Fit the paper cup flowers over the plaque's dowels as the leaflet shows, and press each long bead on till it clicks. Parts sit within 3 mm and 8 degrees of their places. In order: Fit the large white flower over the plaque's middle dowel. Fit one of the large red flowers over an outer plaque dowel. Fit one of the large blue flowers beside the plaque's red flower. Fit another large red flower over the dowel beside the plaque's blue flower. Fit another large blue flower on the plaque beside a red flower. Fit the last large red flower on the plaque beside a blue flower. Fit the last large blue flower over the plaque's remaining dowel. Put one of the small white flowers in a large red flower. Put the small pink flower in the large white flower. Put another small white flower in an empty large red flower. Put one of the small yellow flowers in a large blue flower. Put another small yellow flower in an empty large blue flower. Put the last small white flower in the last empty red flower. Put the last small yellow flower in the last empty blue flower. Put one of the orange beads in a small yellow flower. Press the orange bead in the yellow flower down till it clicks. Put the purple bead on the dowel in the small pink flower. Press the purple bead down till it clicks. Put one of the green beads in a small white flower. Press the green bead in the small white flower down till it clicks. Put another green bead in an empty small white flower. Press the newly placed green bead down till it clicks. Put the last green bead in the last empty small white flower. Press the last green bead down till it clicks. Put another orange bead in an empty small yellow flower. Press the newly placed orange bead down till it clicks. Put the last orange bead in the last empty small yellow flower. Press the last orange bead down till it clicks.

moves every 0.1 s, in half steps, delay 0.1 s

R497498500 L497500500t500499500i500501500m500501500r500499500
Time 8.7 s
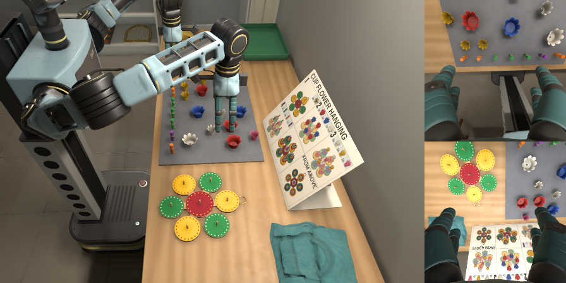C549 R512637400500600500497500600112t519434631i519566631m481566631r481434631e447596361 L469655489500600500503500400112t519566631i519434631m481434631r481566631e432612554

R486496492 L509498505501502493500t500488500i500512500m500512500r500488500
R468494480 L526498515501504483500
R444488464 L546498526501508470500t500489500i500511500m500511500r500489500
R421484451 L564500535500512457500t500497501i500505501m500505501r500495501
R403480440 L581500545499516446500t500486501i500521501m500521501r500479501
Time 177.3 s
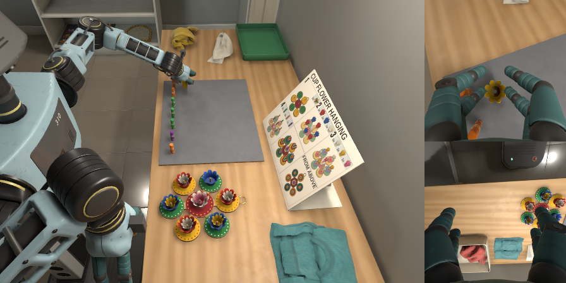C549 R465629299500600500497500600112t519434631i519566631m481566631r481434631e412606254 L475700520519577561596500471025t519521631i519480631m481478632r481522632e392639500

hold
Lr500498499
Lr500498499
Lm500502500
Lr500498499
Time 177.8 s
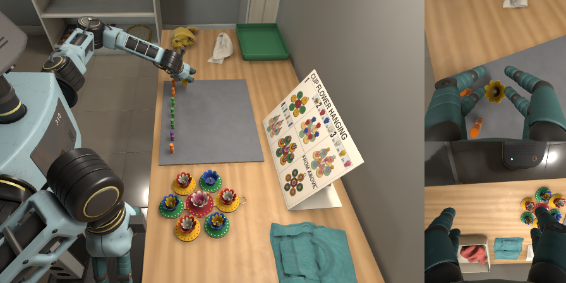C549 R465629299500600500497500600112t519434631i519566631m481566631r481434631e412606254 L475699520519577561596500471025t519521631i519479631m481478631r481521631e392638500

L498494499m500503499
L501478488500504500500m500503499
L505462474500508500500
L512452446498518499500
L519450421500526500500r500497500
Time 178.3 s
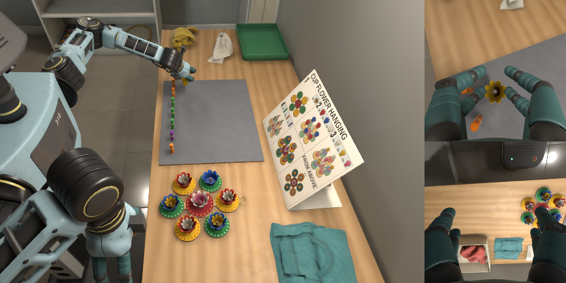C549 R465629299500600500497500600112t519434631i519566631m481566631r481434631e412606254 L476694516521577560594500467025t519521631i519479631m481478631r481522631e391638500

L525454396500536500500
L530460376500544500500
L533470363500548500500m500503499
L534476359500550500500r500497499
L533482356500550500500
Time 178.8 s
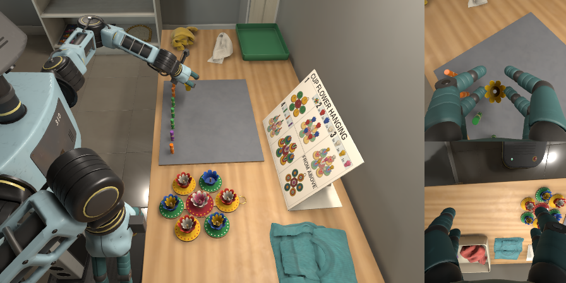C549 R465629299500600500497500600112t519434631i519566631m481566631r481434631e412606254 L482687495536577554583500445025t519521631i519479631m481479631r481522631e393637500

L534486355498550499500e557478491
L534490355498550499500m500503500e567474486
L533494353498550499500r500497499
L533496353498552499500
L533498353499552502500
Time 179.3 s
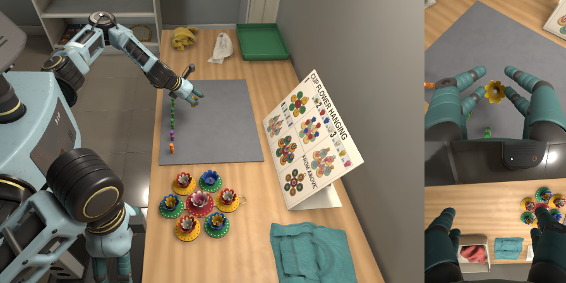C549 R465629299500600500497500600112t519434631i519566631m481566631r481434631e412606254 L490685464553576537557500418025t519521631i519479631m481478631r481521631e408632497

L534500355497552500500m500504499r500497499
L533502353497552500500e588472459
L533506353498552499500e587476456
L533506353498550499500e589480447
L533510353498550499500e586488445
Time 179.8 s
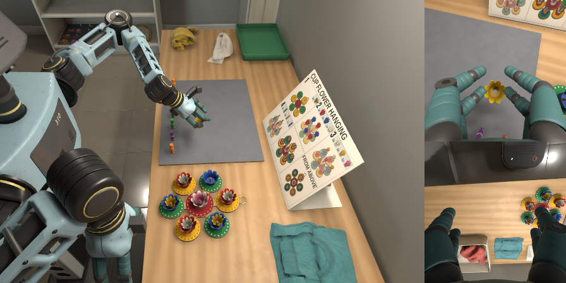C549 R465629299500600500497500600112t519434631i519566631m481566631r481434631e412606254 L497685437562576519529501404025t519521631i519479631m481479631r481521631e422628492

L533512353498552499500e582492440
L533514353498552499500e579494435
L533518356497552500500e573500432
L530522364497548500500e567504430
L526528378497544500500e558510431
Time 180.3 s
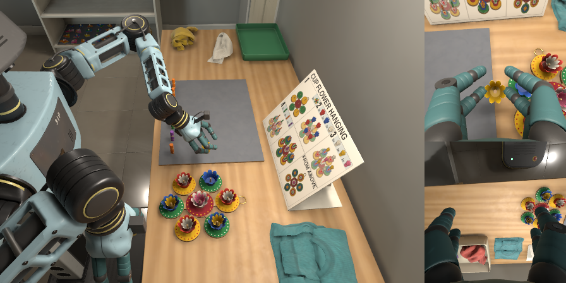C549 R465629299500600500497500600112t519434631i519566631m481566631r481434631e412606254 L505688406564577496492501400025t519521631i519479631m481479631r481521631e442626476

L520532402498536499500r500496500
L514534427498526499500
L507526455498516499500
hold
L501506493498504499500
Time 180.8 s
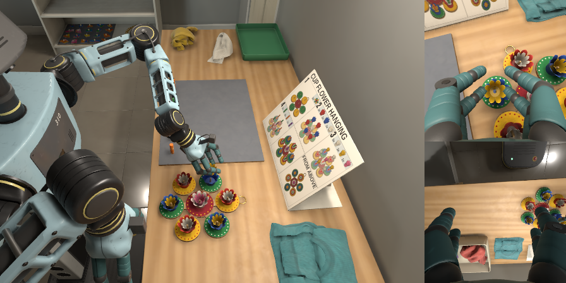C549 R465629299500600500497500600112t519434631i519566631m481566631r481434631e412606254 L508694391562577485476500403025t519521631i519479631m481479631r481521632e448628469

Lr500497499
hold
Lm500504498r500497498
hold
hold
Lm500504499
L498500503r500496499
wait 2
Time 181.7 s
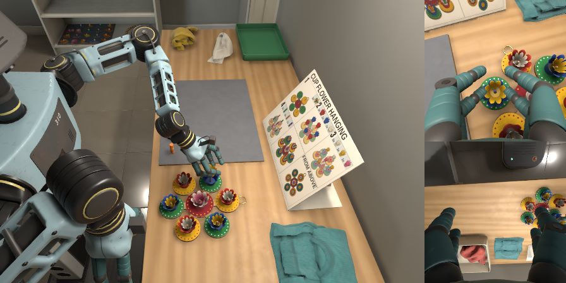C549 R465629299500600500497500600112t519434631i519566631m481566631r481434631e412606254 L508694391562576484475500403025t519521631i519479631m481479630r481521631e448629468

Lm500503500
hold
L499498502r500496500
hold
L499504502
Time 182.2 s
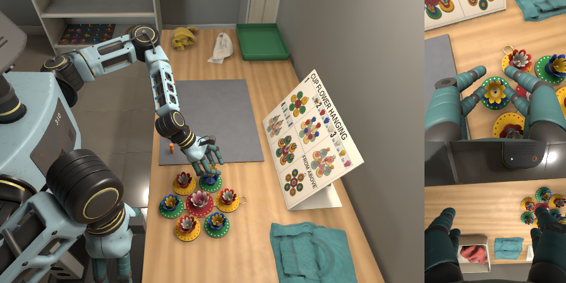C549 R465629299500600500497500600112t519434631i519566631m481566631r481434631e412606254 L508694391562576484475500403025t519521631i519479631m481479631r481521631e448629468

L496512502
L494522501
L494526501
L496526499m500504499
L497522500
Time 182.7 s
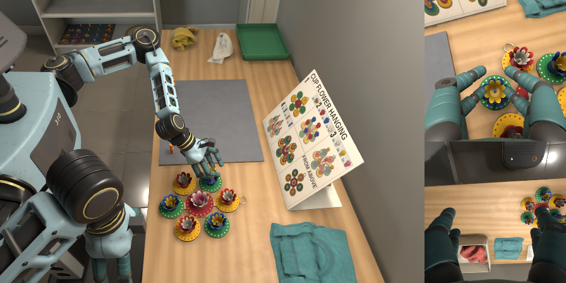C549 R465629299500600500497500600112t519434631i519566631m481566631r481434631e412606254 L508698391562576484475500403025t519521631i519479631m481479631r481521631e449631468

L497520500
L499522502
L497520500r500497499
L497518500
L497512500
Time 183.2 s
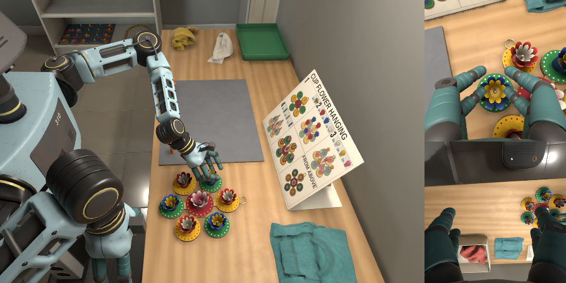C549 R465629299500600500497500600112t519434631i519566631m481566631r481434631e412606254 L508702391562576484475500403025t519521631i519479631m481479631r481521631e449633467

hold
hold
hold
L499498502t500504500i500496500m500500499r500501499
L499494502t500506500i500494500m500498499r500503499
L499488502t500509500i500491500m500492500r500509499
